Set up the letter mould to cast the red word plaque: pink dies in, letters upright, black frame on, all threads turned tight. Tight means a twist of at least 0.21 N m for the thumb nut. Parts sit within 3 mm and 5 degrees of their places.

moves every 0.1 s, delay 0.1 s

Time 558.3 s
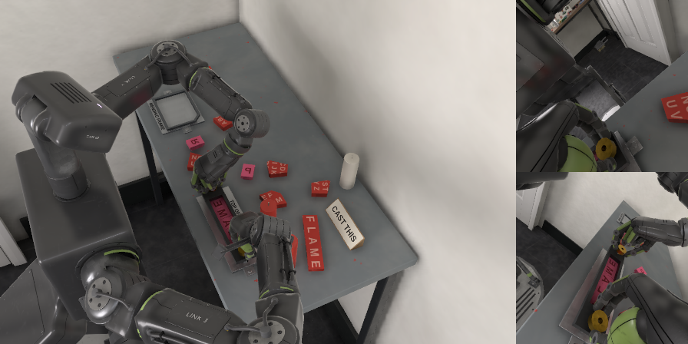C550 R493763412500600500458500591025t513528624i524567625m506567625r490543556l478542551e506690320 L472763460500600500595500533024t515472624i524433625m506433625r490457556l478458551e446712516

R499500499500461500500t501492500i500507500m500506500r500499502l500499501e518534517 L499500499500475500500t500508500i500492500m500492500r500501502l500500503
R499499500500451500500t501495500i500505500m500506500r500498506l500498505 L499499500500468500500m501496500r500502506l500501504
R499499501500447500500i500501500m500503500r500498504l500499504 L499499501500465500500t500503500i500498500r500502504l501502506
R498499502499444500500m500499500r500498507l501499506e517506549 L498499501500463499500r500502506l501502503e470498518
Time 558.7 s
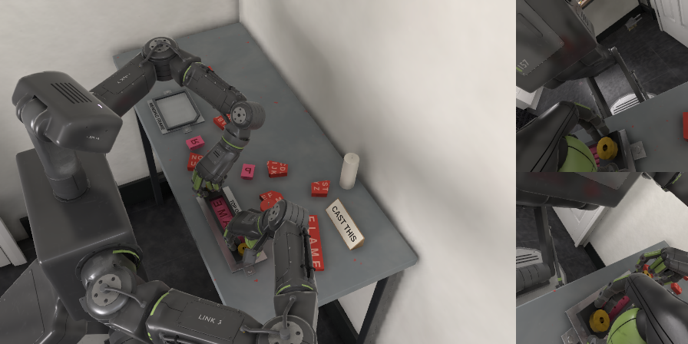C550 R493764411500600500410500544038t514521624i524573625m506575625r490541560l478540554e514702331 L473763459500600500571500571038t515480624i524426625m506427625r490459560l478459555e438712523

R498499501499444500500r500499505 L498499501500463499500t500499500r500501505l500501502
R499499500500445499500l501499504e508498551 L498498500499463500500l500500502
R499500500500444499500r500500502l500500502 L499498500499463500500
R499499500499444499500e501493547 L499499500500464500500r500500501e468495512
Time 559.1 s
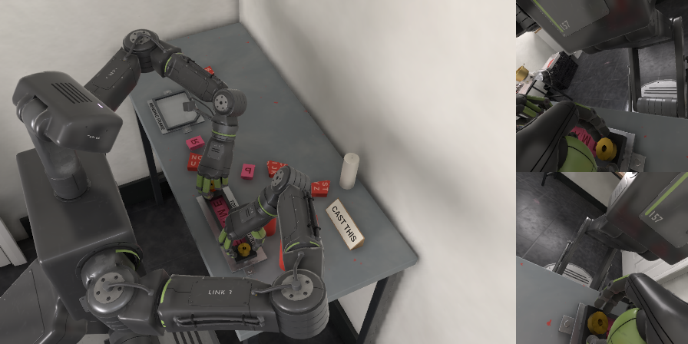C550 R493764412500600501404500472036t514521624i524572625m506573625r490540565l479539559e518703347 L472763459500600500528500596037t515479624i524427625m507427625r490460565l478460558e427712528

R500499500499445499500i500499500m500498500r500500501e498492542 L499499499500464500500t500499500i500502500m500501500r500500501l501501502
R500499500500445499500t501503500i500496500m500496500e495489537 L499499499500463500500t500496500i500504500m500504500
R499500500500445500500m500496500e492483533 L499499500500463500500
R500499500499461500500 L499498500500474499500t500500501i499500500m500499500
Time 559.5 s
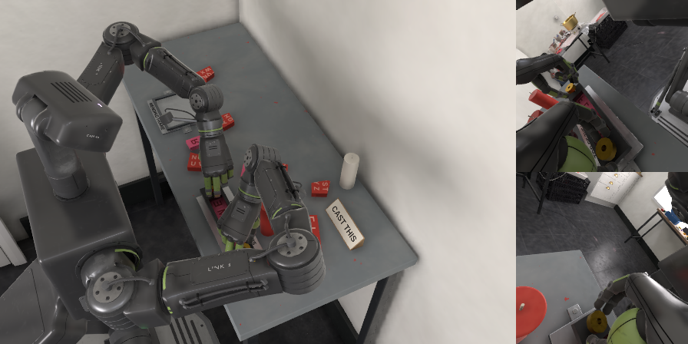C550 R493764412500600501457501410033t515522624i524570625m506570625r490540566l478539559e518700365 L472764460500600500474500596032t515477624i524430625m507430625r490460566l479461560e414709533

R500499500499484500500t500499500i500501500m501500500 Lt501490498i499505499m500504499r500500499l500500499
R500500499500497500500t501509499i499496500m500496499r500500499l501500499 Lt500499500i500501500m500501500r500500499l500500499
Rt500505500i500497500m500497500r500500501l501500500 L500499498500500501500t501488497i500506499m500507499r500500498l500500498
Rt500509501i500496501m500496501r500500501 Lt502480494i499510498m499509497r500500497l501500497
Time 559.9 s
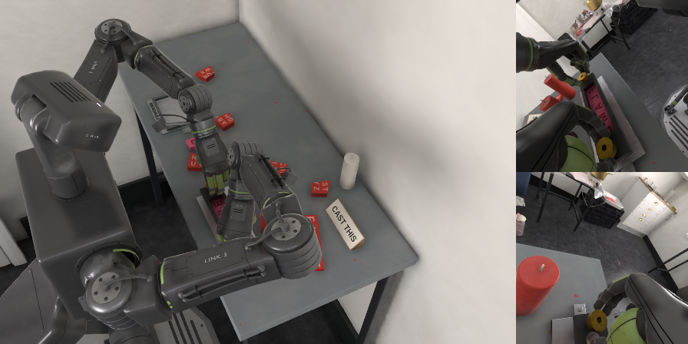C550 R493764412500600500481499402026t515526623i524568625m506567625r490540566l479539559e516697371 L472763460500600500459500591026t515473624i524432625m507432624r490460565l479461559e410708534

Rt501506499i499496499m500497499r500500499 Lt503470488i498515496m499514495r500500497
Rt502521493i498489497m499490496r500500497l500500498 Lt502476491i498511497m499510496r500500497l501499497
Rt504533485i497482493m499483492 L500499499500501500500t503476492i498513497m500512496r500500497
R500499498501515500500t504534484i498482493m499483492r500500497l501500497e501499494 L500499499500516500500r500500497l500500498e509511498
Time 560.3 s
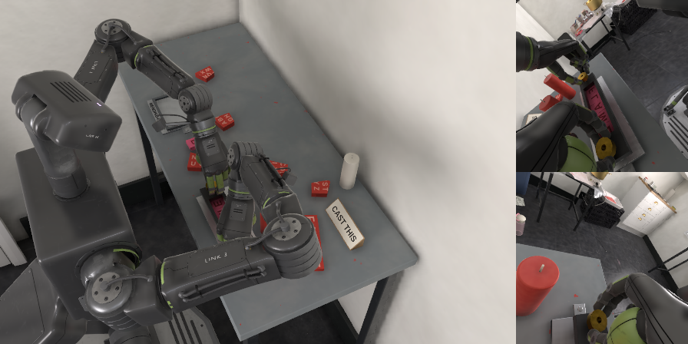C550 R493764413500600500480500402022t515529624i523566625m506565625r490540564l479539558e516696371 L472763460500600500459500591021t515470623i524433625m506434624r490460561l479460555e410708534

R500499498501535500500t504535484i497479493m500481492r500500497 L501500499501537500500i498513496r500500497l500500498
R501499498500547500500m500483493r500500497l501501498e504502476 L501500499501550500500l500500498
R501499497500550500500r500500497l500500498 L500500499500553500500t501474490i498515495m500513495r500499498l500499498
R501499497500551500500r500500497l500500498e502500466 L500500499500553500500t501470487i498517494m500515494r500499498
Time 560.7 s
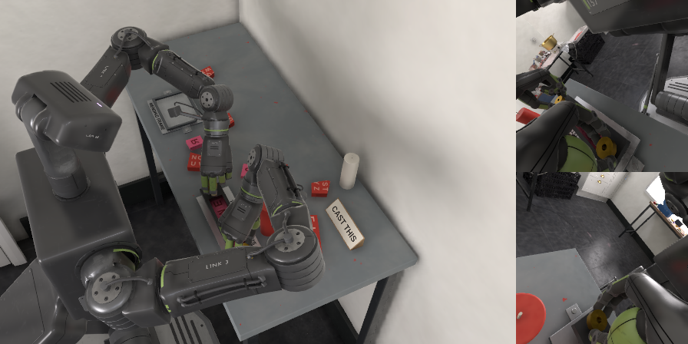C550 R493764412500600500427500432021t513529624i523566625m506564625r490540561l479540555e518697362 L472763460500600500523500597021t517470624i523433625m506434625r490460558l479460553e424713530

R500499497500550500500 L500500499500553500500t502467485i498519494m499517493l500499499
R500499497501550500500t508536484r500501497l500501498 L500500498501553500500r499499499l500499499e544499475
R500500496501550500500 L500500498501552500500t502469486i497518494m499516493r499499499e540491473
R500499497500536500500e495499467 L500500499501537500500t502467485i497519494m500516493l500499499
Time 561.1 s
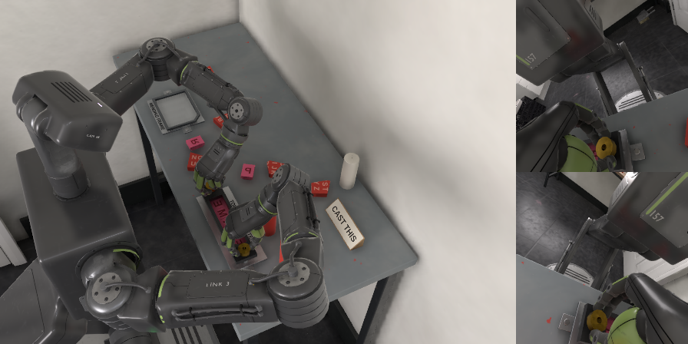C550 R494764412500600500400500490021t513529624i523566625m506565625r490540558l479540553e517697349 L473763460500600500580500560020t516469624i524434625m505435625r490459557l478459551e438714522

R499499497500515500500t508535484r500501499l500501498 L500499499501516500500r500499499
Lr500498499
L499500500i497519493
R499499498500500500500t506531488i498483494m499484493r499501499 Lt501470488i497517494m500515494
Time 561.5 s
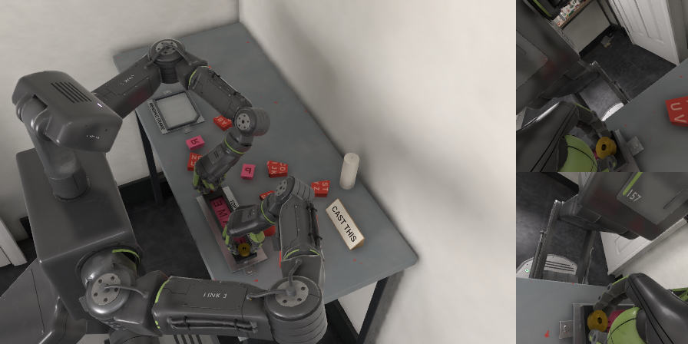C550 R493764412500600500401500513021t514529624i523565625m506565625r490541557l478541551e516697341 L473763460500600500592500539020t516469624i524434625m505435624r490457556l478458551e445711517

Rt503515496i499492498m500493497 Lt500486496i499508498m501507498r500501500
Rt500499500i500501500m501500500r500499500 L499500499t500501500i501500500m500499500
Rt500498500i500503500m501503500r501499501 Lt500502500i501497500m500497500
Rt500496500i500505500m500504500 Lt500504500i500495500m499496500
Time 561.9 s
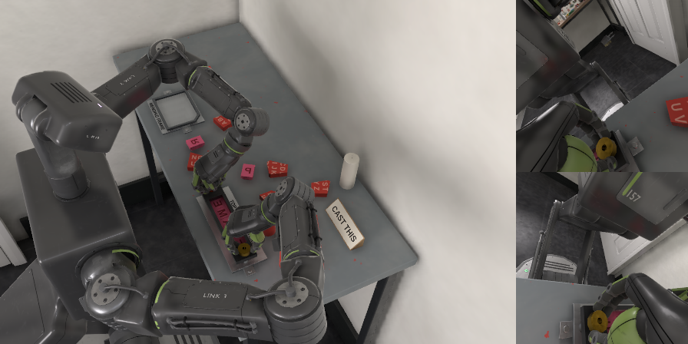C550 R493763412500600500401500513025t513527624i524567626m506567625r490541557l478541551e516697341 L473763459500600500592500539024t516472624i524432625m505433625r490458556l478458551e445711517

Rt501493500i500507500m500507500r500500503l500500502 Lt499507500i500493500m500493500r500500503l500501501
Rt502493500i500505500m500507500r500499503l500499503 Lt499507500i500496500m501495500r500501504l501502505
Rt501496500i500502500m500503500r499501505l501498506 Li500499500m502498500r500501508l500502504
Rt501499500r499500505l500499503 Lt500502500r500501506l501502504
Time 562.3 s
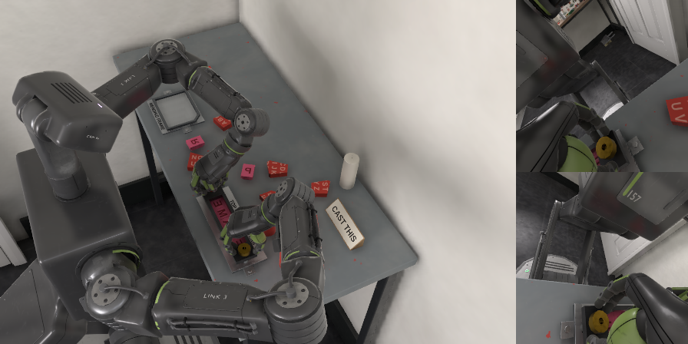C550 R494764411500600500401500513038t515520624i524573626m506574625r491540560l478540554e516697340 L473764459500600500592500539037t515479624i524426625m506427625r490459560l478460554e445711517

Rt500501500m500498500 Ll500501504
R498499500r500499503l500500502 L498499500r500500502l501500504
R498500500500485500500r500500502 L498499500500484500500r500500502
R499500500500465500500r500500502e505501533 L499499500500463500500
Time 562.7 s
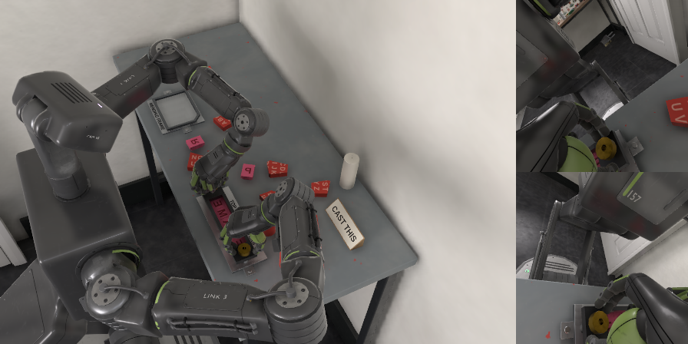C550 R493764411500600500401500510036t515521624i524573626m506572625r490540564l478540557e516697340 L472763459500600500591500542036t515479624i524427625m506428625r490460565l479461558e445711517

R499499502500453500500l500500502 L499499501500451499500l500500501
R498498502499450499500e502499543 L498499501500447499500
R498499500499451499500 L498499500499447500500
R499499500500450499500t500502500i500497500m500498500l501499501e498497535 L499499499499447500500t500499500i500502500m500501500e453494518
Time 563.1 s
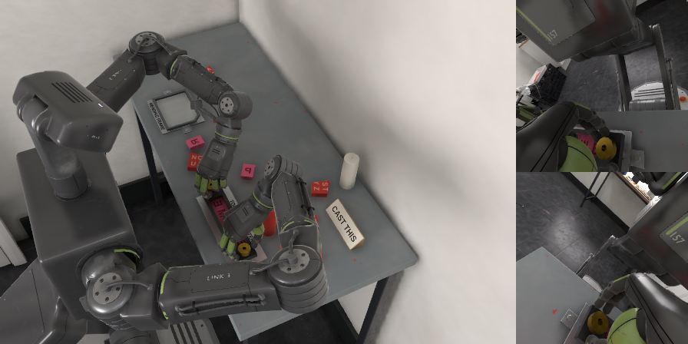C550 R493764412500600500423500437036t515521624i524573626m506572625r490540566l478540559e518698360 L472764460500600500530500595036t515479624i524427625m506428625r490460566l479461560e426712529

R499500500500451500500t500504500i500495500m500496500 L499499500500447499500t500496500i500505500m500504500
R499499501500451500500i500496500e495495527 L499498500500448499500e459488510
R499499500499465500500t501506499i500497499m500497499l500500499 L499498499499463500500t499496500
R500499499t502516496i499492498m500492497r500500497l500500498 L499498499499485500500t500496500i499502500
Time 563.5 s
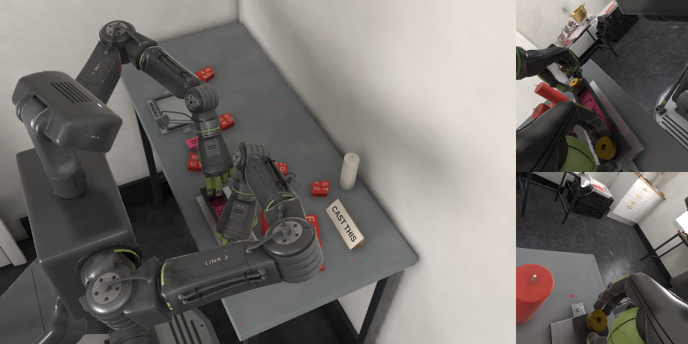C550 R493763412500600500478500402028t515525624i524568625m506568625r490540566l479539560e516696370 L472763460500600500461500592029t515476624i524432625m506431625r490460566l479461560e410708533

R501500499500498500500t502523493i499488497m500489496l501500497 L500499499t501487497i499507498m500506498r500500497l500500498
Rt501516496i499491498m500493498r500500497l501501497 L500499499500500500500t502480494i498511497m499509497l501500497
Rt502520494i499489497m500492498r500500497 L500499499t502476492i498513496m499512496r500500497
Rt504526491i498486496m500489496r500500497l501500498 Lt503468486i498518494m499515493r500500497l501499497
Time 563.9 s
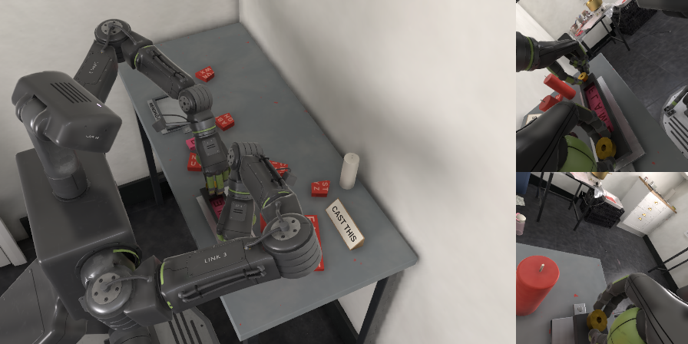C550 R493764412500600500480500402022t515529623i524567625m506565624r490540563l479539556e516696371 L472763460500600499459501591022t516470623i524433625m506433624r490460563l479461557e410708534

R500500498501515500500t504528489i498485495m500488495r500500497l500500498 L500499499501516500500r500500497
R501500498501535500500t503523492i498487496m500491496r500500497l500500498e503501484 L501499499501537500500t504467485i497520493m500517493r500500497l500500498
R501500498500547500500l500500498 L501499499501550500500t503468486r500500497l500500498
R501500498500551500500t505527489i498486495m499489495r500501497l500501498 L501499499500553500500t503470487i497519494m500516494l500500498
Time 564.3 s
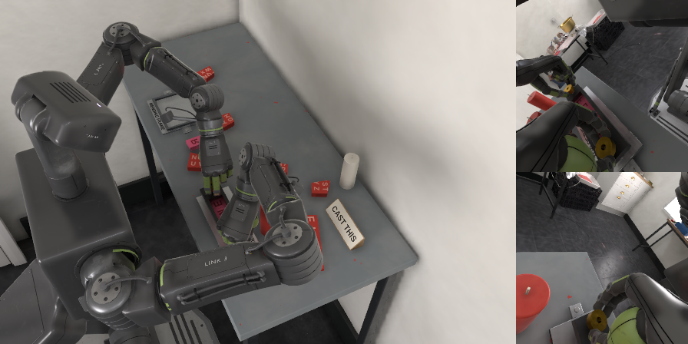C550 R493764413500600500442500419021t513529623i524566625m506565624r490540559l479540554e517697365 L472763460500600500503500600020t516469623i524434625m506434624r490460560l479460554e419710531

R501500497500551500500t506530487i497484495m499486494l500501498e503503465 L501499499500554500500t503468485i497521493m500517493r500499497l500499498
R500500497501550500500t507532485i497483494m499485493 L500499498500554500500t503467485l500499498
R500500497501551500500r500501499l500501499e498499457 L500499498501554500500e544500475
R500500497500550500500t507532486 L500500499501552500500t503468486i497520493m499517493r499499499l500499499e540494473
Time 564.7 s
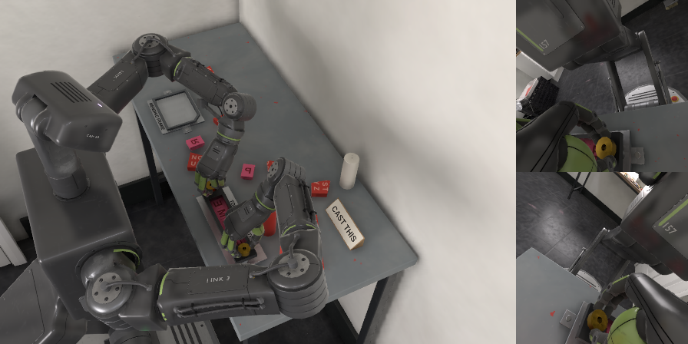C550 R494764412501600500404501472021t513530623i523566625m505565624r490541557l478541552e518698354 L473763460500600499567500574020t516470623i524434625m507434624r490459557l479459552e434713525

R499499497500536500500i498482494m500485494r500501499l500501499 L500499499501537500500t502469487i497519494m499516494l500499499
R499499497501516501500 L500499499501516500500t503467485i497520493m499517493r500499499
Lt502467485r500499499
L500499500500500500500t501471488i498518494m499515494
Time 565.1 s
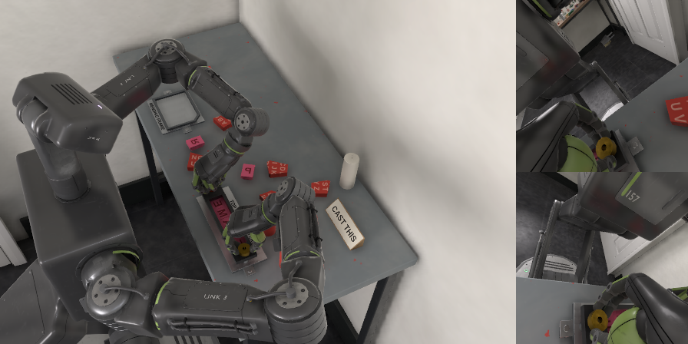C550 R494764412500600501401500513020t513530623i524566625m505565624r490542556l478542551e516698341 L473763459500600500592500539020t516470623i523434625m506435625r490458556l478458551e445711517

Lt501473489i498517494m500514494r500499499
Rt507528489i497484495m500486494r499501500 Lm500514494r500499500
Rt503513496i499493498m500493498r500501500 Lt501487496i499508498m500506498
R498500498t500499500i500501500m500501500r500499500 L499499499t500501500i499499500m499500500r500501500
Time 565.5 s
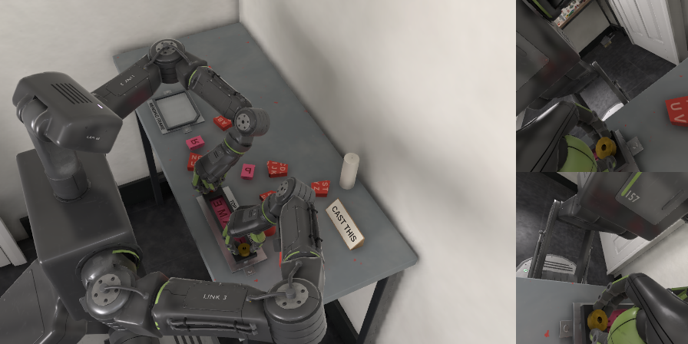C550 R494764412500600501401500514021t513530623i524566625m505566624r490543556l478542551e516698340 L473763460500600500592500539021t516470623i524434625m506434625r490457556l478458551e445711517

Rt500498500i501502500m500503500r500499500 Lt500502500i499497500m500498500r500501500
R498500499499499499500t500496500i500504500m500505500 L498500499500499499500t500504500i499495500m500496500
R498499499499485499500t501493500i500506500m500506500r500499502l500499501e503498515 L498500499500484499500t500507500i500494500m501493500r500501502l500501501
R498499500500465500500t502493501i500504501m501505501r500499506l501498505 L498499500500463500500t499508500r500501506l501502505
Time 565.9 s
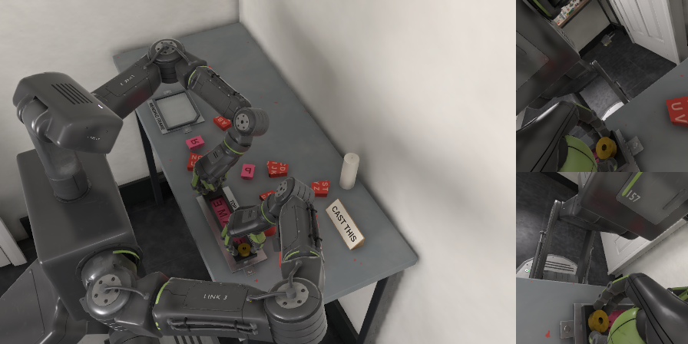C550 R494764412500600500401500510028t513526623i524569625m505570624r490542556l478542551e516698341 L473764459501600500591500542028t516474624i523430625m506431625r490458556l478458551e445711517

R498499501500453500500t502496501i500502500m501502501r500499505l500499504e505501540 L499499501500450500500t499505501i500499500m500498500r500501505l500502504
R498499501500450500500l500500504e502499541 L499500501500447500500t500501501l501502504
R498498501500450500500r500500502l500499504 L498499501499447500500m500501500r500500502l501502503
R499499500499451499500t500503500i500498500m500498500r500500505l501499505e497497536 L498498500499447500500t500497500i500503500m500502500r500501505l501501504e454495519
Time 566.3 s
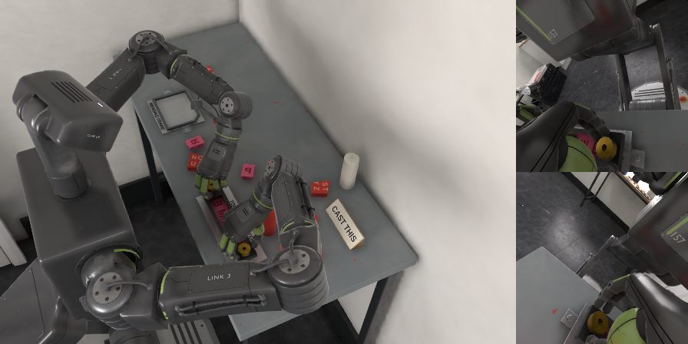C550 R493764412500600501417500445037t515521624i524572625m506573625r490540561l478540556e518698355 L473764460500600501540499592037t515479624i524427626m506427625r490459561l479461556e431711526

R499499500499451499500t500505500i500496500m500495500 L499498499500447500500t500494499l500500503
R499499500500452500500t500504500e495495527 L499498500500449500500t500498500m500501500l500499502e460488510
R500499501500465500500t501505499i499498500m500497499l500500499 L498498500499463499500t500492498i500504499m500504499
R500499500500485499500t501515496i499493498m500493497r500500497l500500497 L499498498499484499500t502479494i499511497m500510497r500499498l500499498e489493501
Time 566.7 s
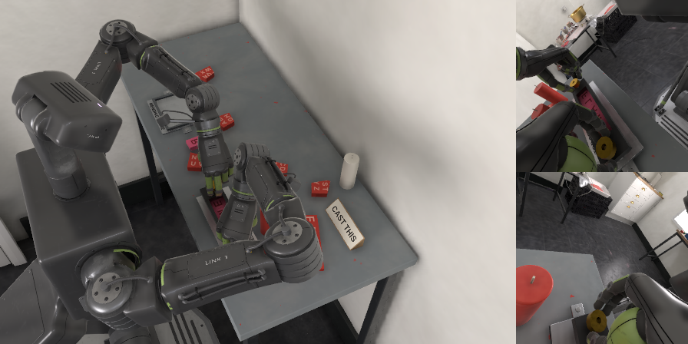C550 R493764413500600500477500403028t515526624i524569625m506568625r490540566l479539560e516696370 L472763460500600500462500592029t515475624i524430625m506430625r490460566l479461559e410707533

Rt500505499i499498500m500497499r500500499l500500499 L500499498500496500500t500494499i500504499m500503499r500499500l500500499
R501500498500500500500t501510498i499494499m500494499r500500497l501500498 Lt501488497i499508498m500506498r500500498l500500498
Rt502520494i499489498m499490497r500500497l501501498 L500499499t502476491i498513496m500510496r500500497l500500498
R500500499t504533486i498483494m499484493 Lt504468486i498517495m499514494l501499497
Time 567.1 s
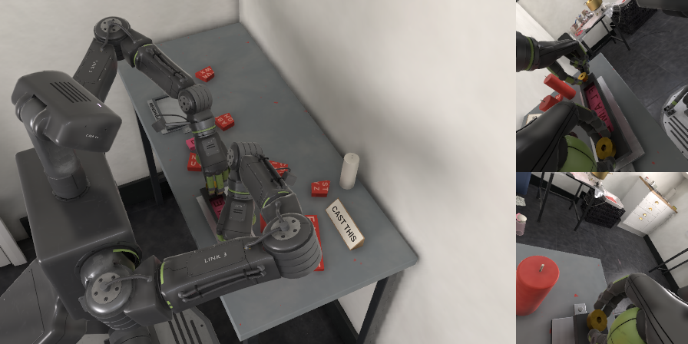C550 R493764412500600500481500402023t515529623i523568625m506566624r490540564l479539557e516696371 L472763460500600500458500591022t516470623i524433625m506433624r490460564l479461558e410706533

R500500499500514500500t505534485i498483494r500500497l500500498 L501500499500514500500m499514494r500500497e508510500
R500500498501534500500t505535485i498481494m500482493r500500497l500500498 L501500499501535500500t504468486i497519494m499516494r500500497l501499498
R501500498501546500500t505534485l500500498e504502477 L501500499501549500500m500516494l500500498
R501500498500550501500r500501497l500501498 L501500498500554500500t502468486i497520493r500500497l500500498
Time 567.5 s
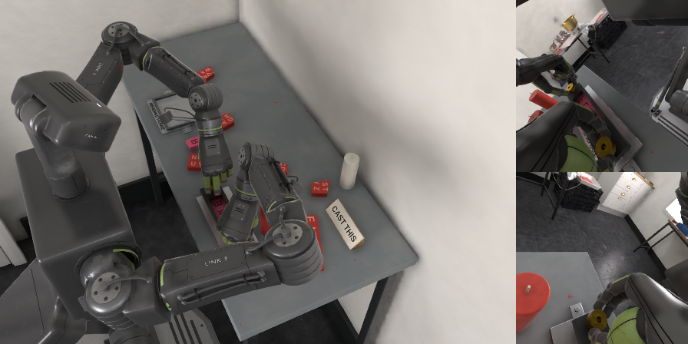C550 R493764413501600500442500418021t514530624i525566625m507565625r490540560l479540554e517697365 L472763460501600500501500600020t517469623i524433625m505434624r491460560l479460554e419710532

R501500498500550500500t506535484l500501498e503503466 L501500498500554500500l500500498
R501500497501550500500 L500500498500554501500
R500500497501550500500i496483494r500501498l500501498e498500457 L500500498501554501500r499499498l500499498e546500476
R500500497500550500500 L500500498501554500500e542493472
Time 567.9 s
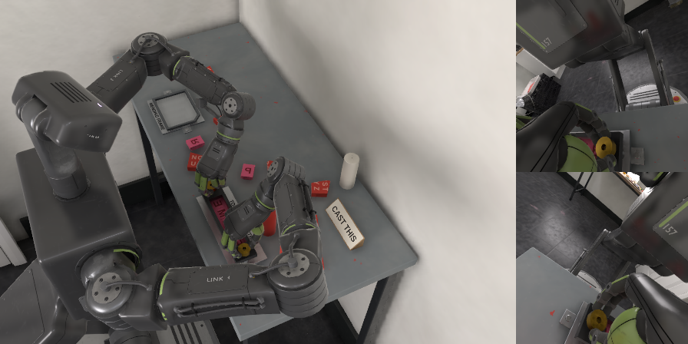C550 R494764412500600500404500470020t514530624i525566625m507565625r490541558l478541552e518698354 L473763460500600499565500576020t517469623i524433625m505434624r491460558l479460552e433712525

R500500497500538500500 L499500498500540500500
R500500497501518500500t507535484r499501499 L499500499500519500500
Lt501467485r500498499
R499500498
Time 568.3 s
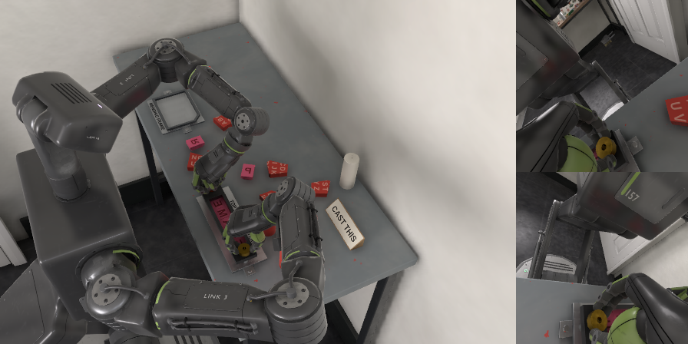C550 R494764412500600500401500514021t514530623i524566625m507565625r490542556l478542551e516698341 L473763460500600499592500539020t517469623i524434625m505434624r490459557l478459551e445711517

Rt507533485m499483492r500501500 Lt501469486i497518494m500514494
Rt503517495i499492498m499491497 Lt501484495i498509498m500507498r500501500
Rt499500500i500501500m500501500r500499500 Lt501500500i500499500m500501500
R498500497t500498500i500502500m500503500r500499500 L499500499t500502500i500498500m500498500
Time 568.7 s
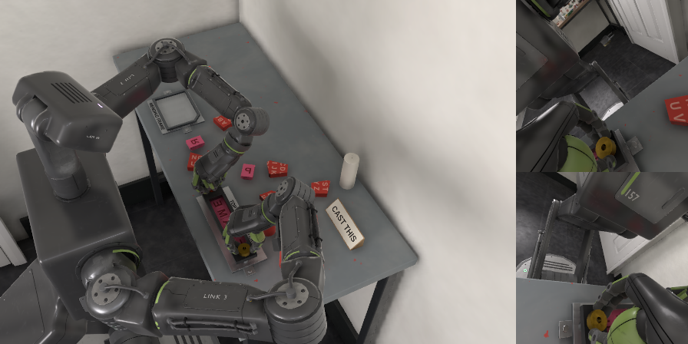C550 R494764412500600500401500514021t515529624i524567625m506565625r490543556l478542551e516698340 L473763460500600499592500538021t516470623i524433625m505434624r490458556l478459551e445711517

Rt500496500i500504500m501504500 L499500499t500504500i500496500m500496500
Rt501493500i500507500m500506500r500499502l500499502 L499500499t499507500i500495500m500494500r500501502l500501501
Rt501493500i500504500m500506500r500499503l500499503 Lt499508500i500495500m501494500r500501506l500501503
Rt501495500m500503500r500499507l501498506 Lt499505501i500498500m501498501l500502506
